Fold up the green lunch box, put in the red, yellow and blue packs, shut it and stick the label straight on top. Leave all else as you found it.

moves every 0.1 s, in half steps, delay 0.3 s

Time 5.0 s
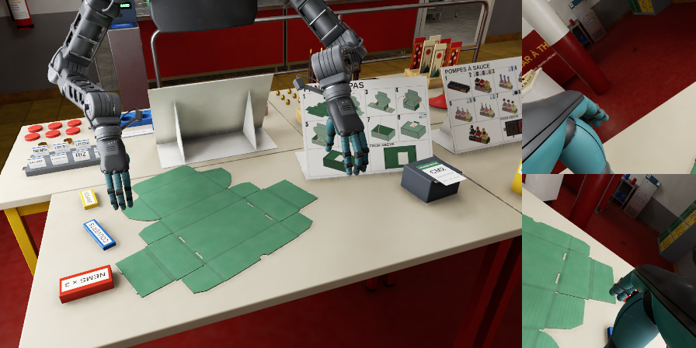C531 R407639465500600500531500405096t515488623i521606624m504606625r487607622e345588560 L542616459500600501468499595096t515512623i521394624m504394625r487393622e563580568

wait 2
Li501500500r500511501
Li502500500m501500500r500542494
Lm502500500r502564467
Li502500500r503552448
Lr503525455
Lr501503475
Lr500500492
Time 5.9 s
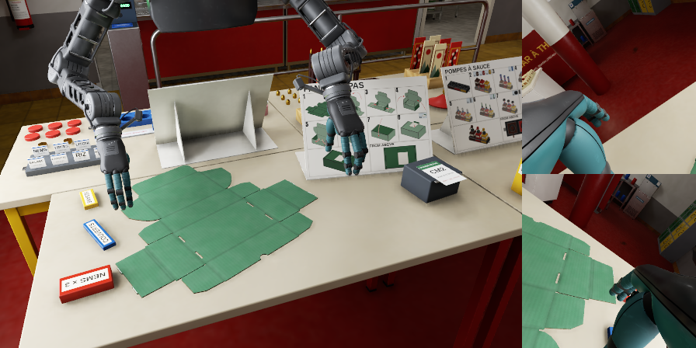C531 R407639465500600500531500405096t515488623i521606624m504606625r487607622e345588560 L542616459500600501468499595096t515512623i523395624m505394625r488435615e563580568

Lr500500496
hold
Ri501500500r500489501
Ri502500500m501500500r500458494
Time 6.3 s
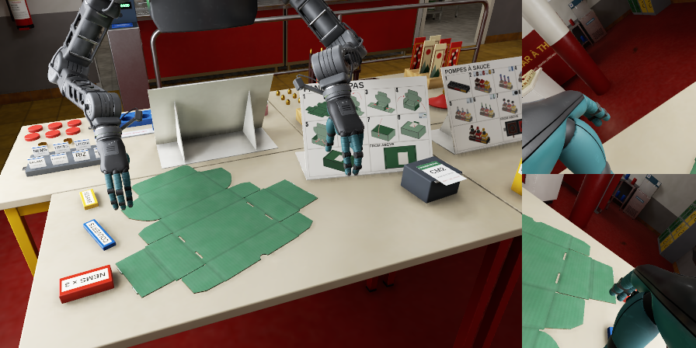C531 R407639465500600500531500405096t515488623i521606624m504606625r487607622e345588560 L542616459500600501468499595096t515512623i524395624m506394625r490460568e563580568

Rm502500500r502436467
Rm502500500r503448447
Ri501500500r502476456
Rr501496478
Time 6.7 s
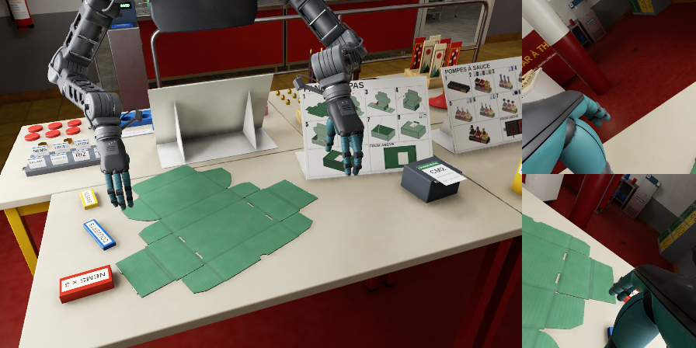C531 R407639465500600500531500405096t515488623i522605624m504606625r487579621e345588560 L542616459500600501468499595096t515512623i524395624m506394625r490460566e563580568

Rr500499493
Rr500500495
hold
L501498494496502498500
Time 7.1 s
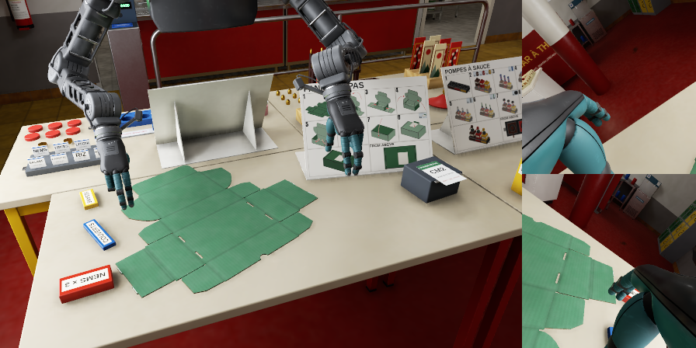C531 R407639465500600500531500405096t515488623i524605624m506606625r490540571e345588560 L542616459500600501468499595096t515512623i524395624m506394625r490460566e563580568

L503496488494504495500
L505492481490506493500
L507488472484510489500
L506484465479514486500e510492500
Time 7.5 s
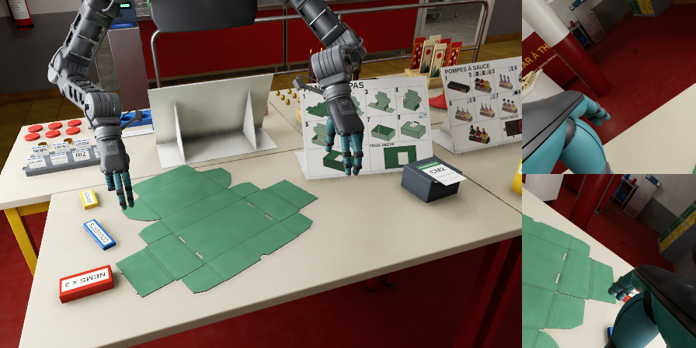C531 R407639465500600500531500405096t515488623i524605624m506606625r490540566e345588560 L542616458500600499469501595096t515512623i524395624m506394625r490460566e563580568

L505480461474516482500e513488500
L504474456470520480500e513488500
L500470454467524477500e511488502
L495468454465530474500e513488500
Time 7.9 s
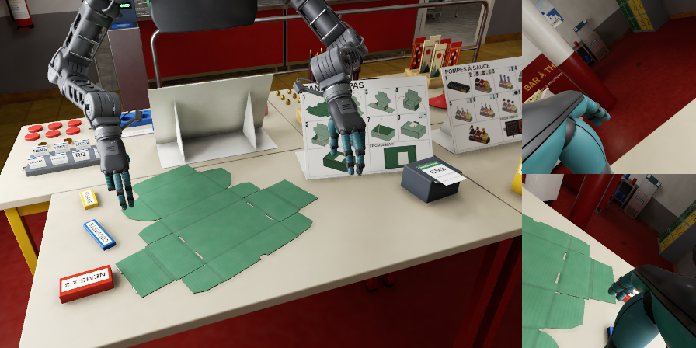C531 R407639465500600500531500405096t515488623i524605624m506606625r490540566e345588560 L543613452508599487477514596096t515512623i524395624m506394625r490460566e563579568

L488462454464534472500e514486502
L481462459461538469500e516486501
L471462465462544466500e516484501
L459462469463550458500e515482496
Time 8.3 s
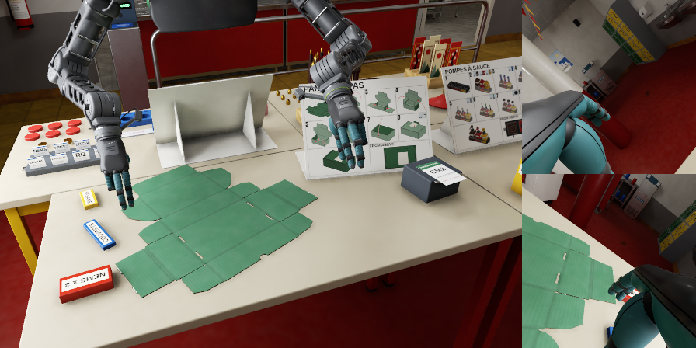C531 R407639465500600500531500405096t515488623i524605624m506606625r490540566e345588560 L544607441520591462499539592096t515512623i524395624m506394625r490460566e566577567

L449458469462556443500e513474487
L438460472461562432500
L431470482461568426500
L429486496465570424500
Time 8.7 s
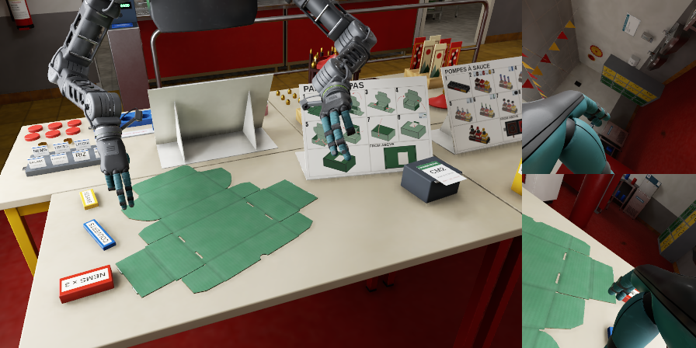C531 R408639465500600500531500405096t515488623i524605624m506606625r490540566e345588560 L537598433524571434539555574096t515512623i524395624m506394625r490460566e569573567

L433502511466570423500
L440518523472572423500
L449536536476572425500
L465548547480572427500e511464482
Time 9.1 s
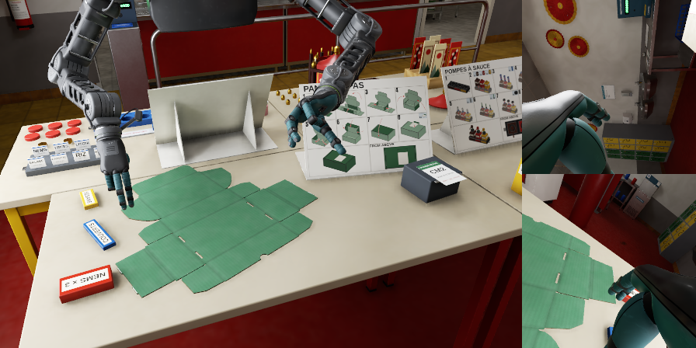C531 R407639465500600500531500405096t515488623i524605624m506606625r490540566e345588560 L523592429515538409589534529096t515512623i524395624m506394625r490460566e571567563

L481560555485570431500
L499566558490568434500
L516566561494564439500
L532564561499560446500
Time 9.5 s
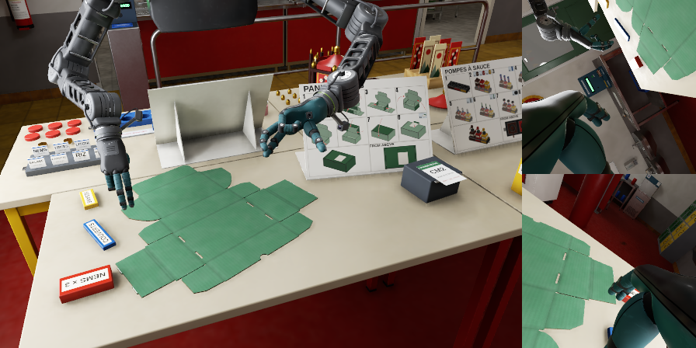C531 R408639465500600500531500405096t515488623i524605624m506606625r490540566e345588560 L513599437482522404596484478096t515512623i524395624m506394625r490460566e574559559

L544550544496554445500
L549524515487550447500e498458474
L548504491480544450500e495454471
L547496482480538457500e493458470
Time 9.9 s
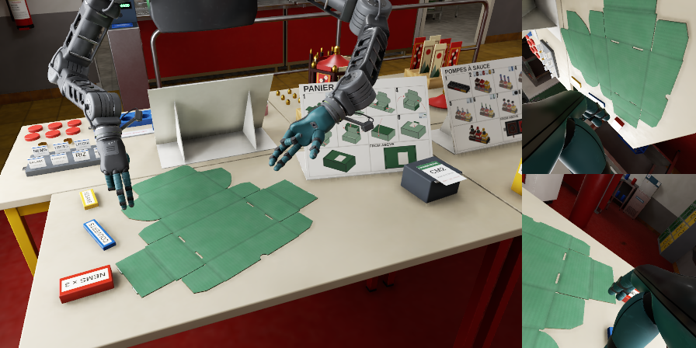C531 R407639465500600500531500405096t515488623i524605624m506606625r490540566e345588560 L515612450452532418564449443096t515512623i524395624m506394625r490460566e575553556

L542494486485532464500e493466478
L536492488488526471500e494472482
L528494491491518479500e497480490
L519496495495512486500e498486491
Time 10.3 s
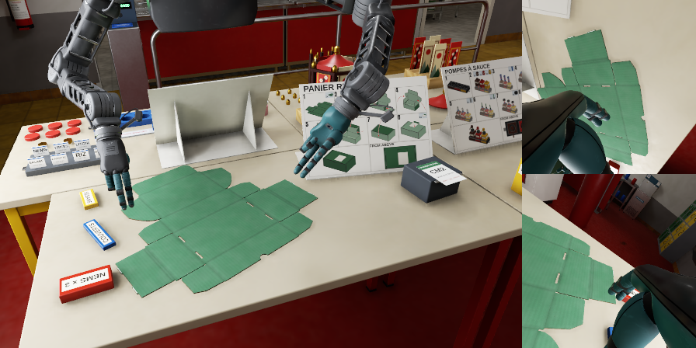C531 R407639465500600500531500405096t515488623i524605624m506606625r490540566e345588560 L525614450441540430524426438096t515512623i524395624m506394625r490460566e575545551

L509498498
hold
hold
hold
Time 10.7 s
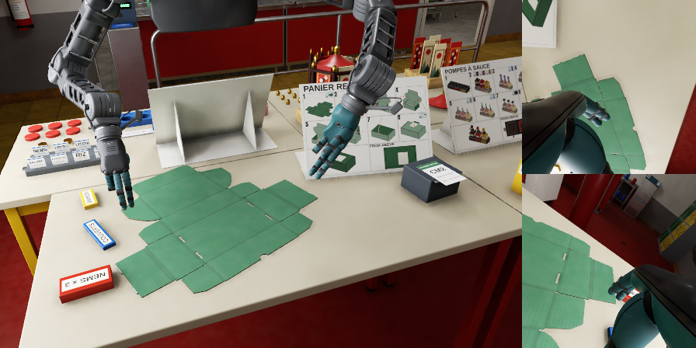C531 R408639465500600500531500405096t515488623i524605624m506606625r490540566e345588560 L530613449438544435506420440096t515512623i524395624m506394625r490460566e574541549

hold
R506502501500498500500 L500500500499500498500
R516506501503492500500
R527508502506486501500e511506482
R536510501507482500500e516510475
R547512502510478500500e520512470
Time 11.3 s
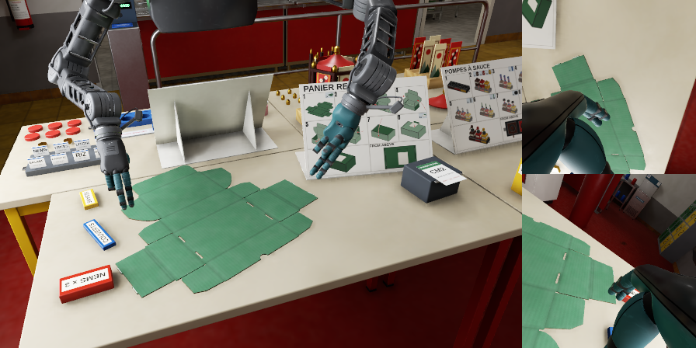C531 R408639465500600500532500405096t515488623i524605624m506606625r490540566e345588560 L530613448439544435506420440096t515512623i524395624m506394625r490460566e574540548

R556514505510472500500e521512459
R566512505510464500500e525510453 L500500500
R573512507512458499500e529510445
R579506508512454499500e534508439
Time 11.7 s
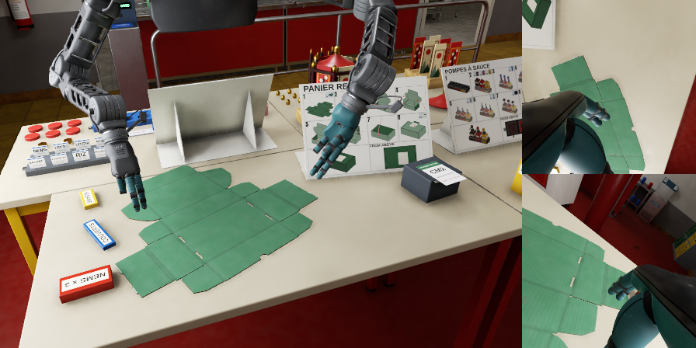C531 R415642465499600505543505410096t515488623i524605624m506606625r490540566e348590555 L530613449439544435506420440096t515512623i524395624m506394625r490460566e574540549

R582502508510448500500
R582498508508444501500
R582494508507440500500
R579488508506436498500e541488421
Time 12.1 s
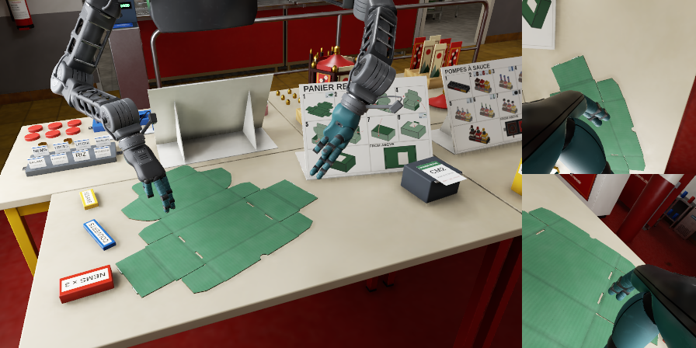C531 R429644467497599512566512426096t515488623i524605624m506606625r490540566e353592544 L530613449439544435506420440096t515512623i524395624m506394625r490460566e574540549

R576484507505434496500e538480418
R566478505503434498500e538474418
R560474502502432496500e542470420
R552470498500432497500e542462423
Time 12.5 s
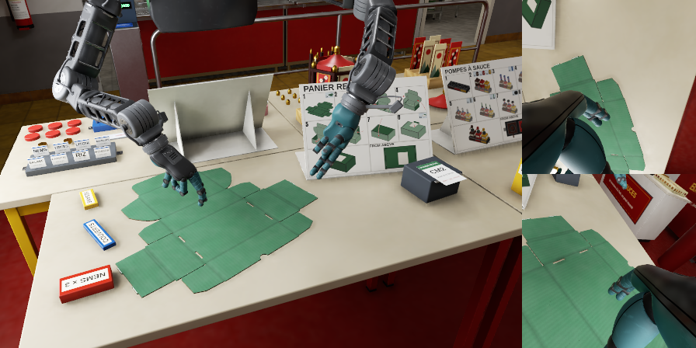C531 R446643469491598515590515460096t515488623i524605624m506606625r490540566e361591530 L530613449439544435506420440096t515512623i524395624m506394625r490460566e574540549

R542468493499434496500e539456425
R534464489498438494500e537452429
R526462485498442494500e535448433
R521460481498446494500e534446439
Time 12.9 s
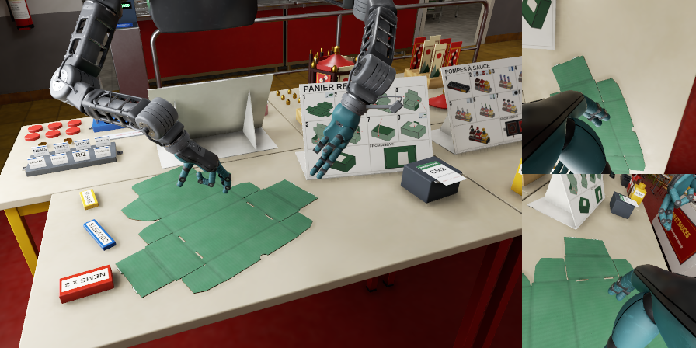C531 R458638469486599510599513506096t515488623i524605624m506606625r490540566e370585513 L530613449439544435506420440096t515512623i524395624m506394625r490460566e574540549

R516458478498450494500e532444446
R511458474498454494500e529444453
R505458474498458494500e527446457
R504460472498464494500e522448463
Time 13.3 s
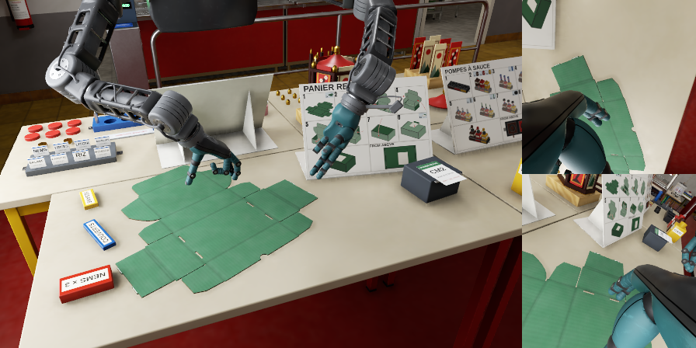C531 R464630466487599503588510546096t515488623i524605624m506606625r490540566e377575500 L530613449439544435506420440096t515512623i524395624m506394625r490460566e574540549

R502462476498468494500e519452468
R500464477498474494500e515456473
R499468478499478496500e513464480
R498474481499484496500e511470484
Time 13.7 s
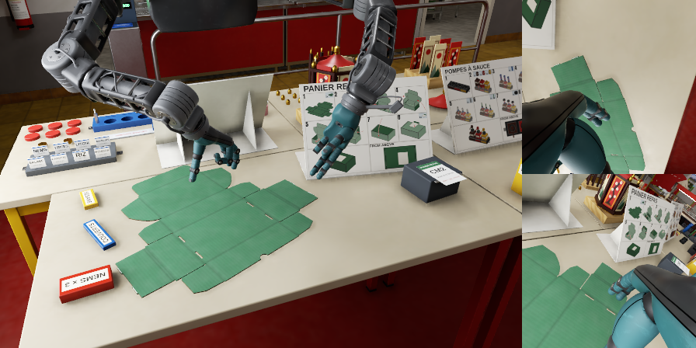C531 R466622460492600498571507570096t515488623i524605624m506606625r490540566e382564491 L530613449439544435506420440096t515512623i524395624m506394625r490460566e574540549

R499480486500488497500e512478489
R498488491499492498500e505484494
R500494497
hold
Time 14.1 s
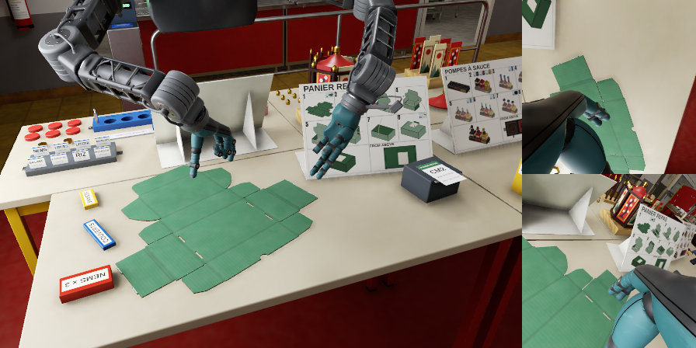C531 R466615456496600496559505581096t515488623i524605624m506606625r490540566e385556486 L530613448439544435506420440096t515512623i524395624m506394625r490460566e574540549

hold
hold
R500504500 L500504500
R500514500e500514500 L500514500e499516498
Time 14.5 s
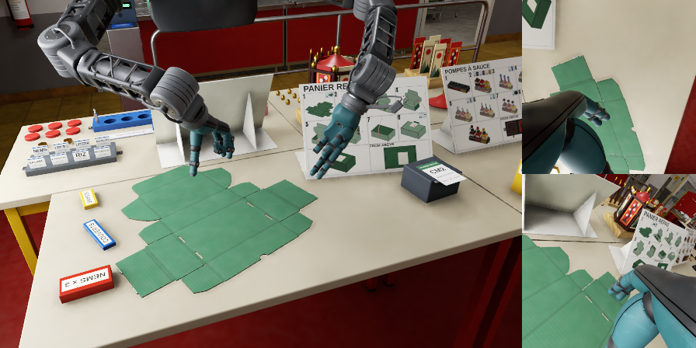C531 R466613455497600496556505583096t515488623i524605624m506606625r490540566e385554486 L530613449439544435506420440096t515512623i524395624m506394625r490460566e574540549

R500530500e500530500 L500530500e499532498
R500546500e500542500 L498546501e499544498
R500554500e503546500 L500552500e498548497
R500548500e501546502 L500550500e499546498
R500542500e500544500 L500544500e499544498
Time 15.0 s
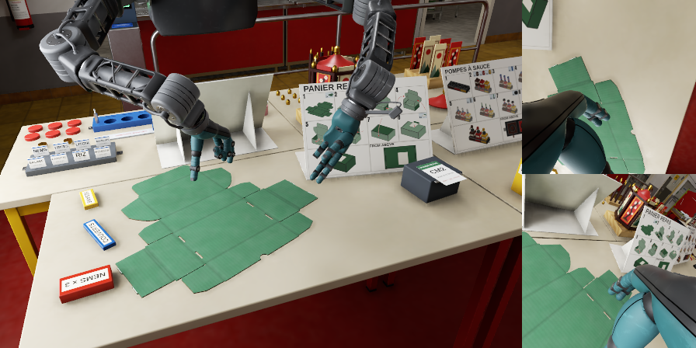C531 R466618455497600496556505583096t515488623i524605624m506606625r490540566e385557486 L530617449439544435506420440096t515512623i524395624m506394625r490460566e574543548

R500540500e499542498 L500540500e500542500
R500544500e500544500 L500542500e500544500
R500542500e500542500 L500542500e500542500
R500540500e500540500 L500540500e500540500
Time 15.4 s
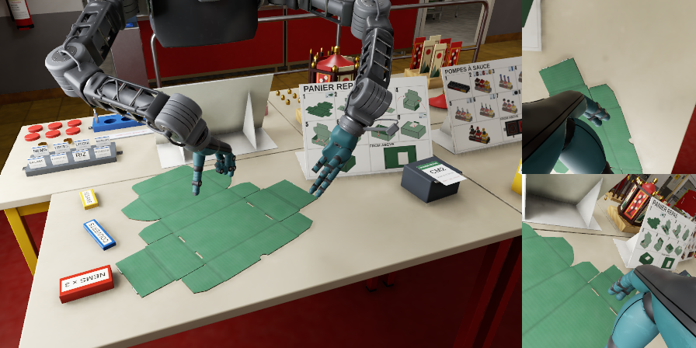C531 R466627455497600496556505583096t515488623i524605624m506606625r490540566e386566486 L530627449439544435506420440096t515512623i524395624m506394625r490460566e574552548

R500538500e499540498 L500538500e500540500
R500534500e499540498 L500534500e503538500
R500524500e499532498 L500524500e503530500
L500508500
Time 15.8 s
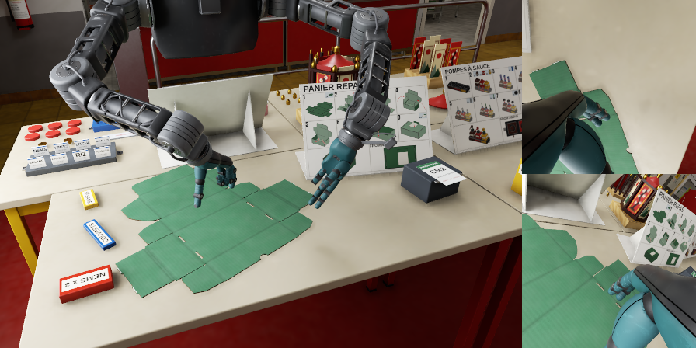C531 R466636455497600496556505583096t515488623i524605624m506606625r490540566e386575486 L530635448439544435506420440096t515512623i524395624m506394625r490460566e574561548

hold
hold
hold
hold
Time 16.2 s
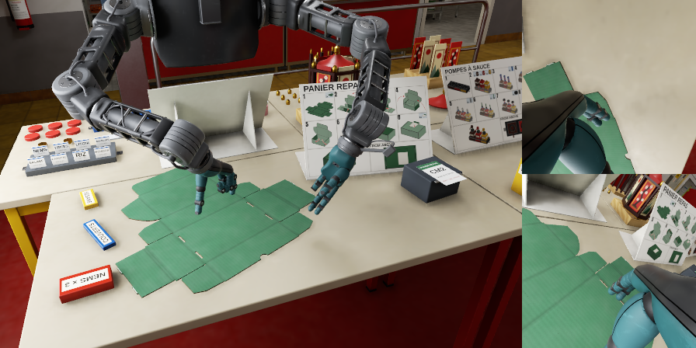C531 R466640455497600496556505583096t515488623i524605624m506606625r490540566e385581486 L530639449439544435506420440096t515512623i524395624m506394625r490460566e574567549

Rt500504501i500494501m500495500 L495502516508510484500t500496501i500506501m500505500
Rt500512501i500485501m500488500 L490504530515520466500t500488501i500515501m500512500
R500500500t500511501i500486501m500488500 L485502537519526455500t500489501i500514501m500512500
Rt500513500i500489500m500488500 L485506539519526453500t500487500i500511500m500512500
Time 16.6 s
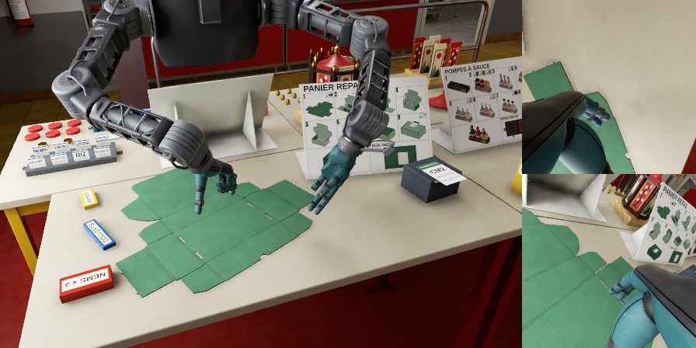C531 R466640455497600496556505583096t515488623i524605624m506606625r490540566e385581486 L530639449439545435505420440096t515512623i524395624m506394625r490460566e574566549

Rt500512500i500489500m500488500 L485504539518526454500t500488500i500511500m500512500
Rt500513500i500489500m500488500 L485506539519526455500t500487500i500511500m500512500
Rt500513500i500489500m500488500 L485506539519526455500t500487500i500511500m500512500
Rt500512500i500488500m500488500 L483506541520526454500t500488500i500512500m500512500
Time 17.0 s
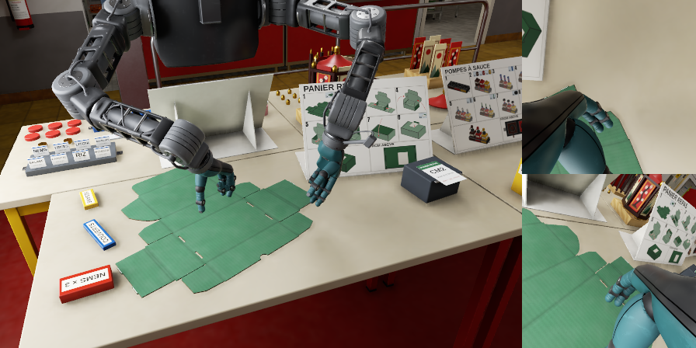C531 R466640455497600496556505583073t515502624i524589626m506592625r490540566e385581486 L528641457446570452471432433073t515498624i524411626m506408625r490460566e572559544

Rt500510500i500490500m500488500 L483506541519526455500t500490500i500510500m500512500
Rt500509500i500494500m500495500 L484508535517524457500t500491500i500506500m500505500
Rt500502500i500497500m500495500 L490506523511516472500t500498500i500503500m500505500
Rt500503500 Lt500497500
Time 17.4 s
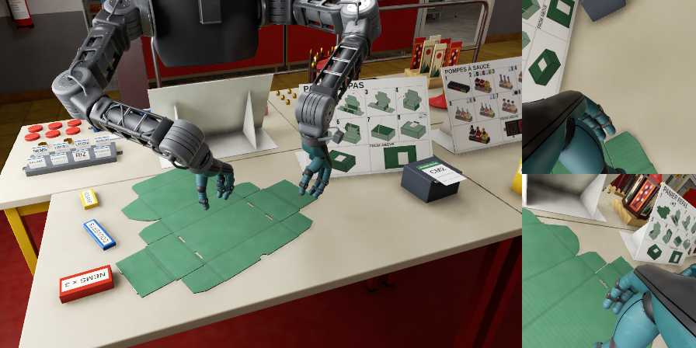C531 R466640455497600496556505583043t515517624i524574626m506576625r490540566e385581486 L526643466464589471441454434043t515483624i524426626m506424625r490460566e565552537

Rt500502499i500497499m500497499r500500499 Lt500498499i500503499m500503499r500500499
Rt501510498i499494498m500495498r500500497 Lt501490498i499506499m500505499r500500497
Rt500501500i500501500m501500500r501500500 Lt500499500i499500500m501500500r499500500
Ri500502501m500501501r500500501 Li500498501r500500501
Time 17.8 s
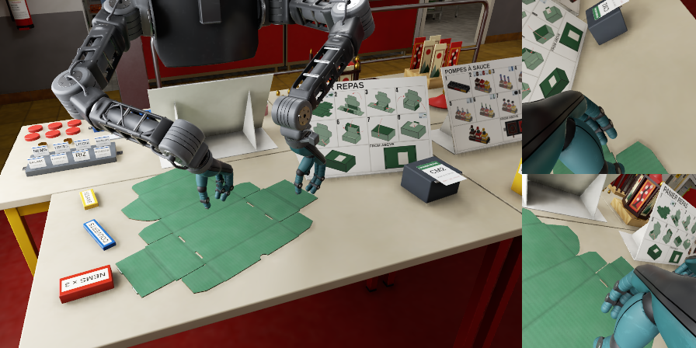C531 R466640455497600496556505583032t515523624i524569626m506570625r490540566e385581486 L524644470477595480428469437032t515477624i524430626m506430625r490460566e559550532

R500504500m500502501
R500528500 Li501499500m500499500
R501552502 L500506500
R501568502 L504542502
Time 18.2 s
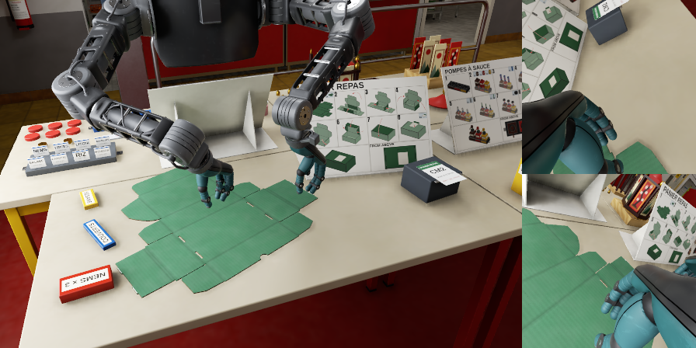C531 R466640455497600496556505583029t515525624i523569626m506569625r490540566e385581486 L524644470477595480428469437028t515475624i523431626m507431625r490460566e558550532

R501570502 L508578504
R498570501 L506586505e484544492
R500566503 L503568500e480532490
R500552500 L502552499e485530494
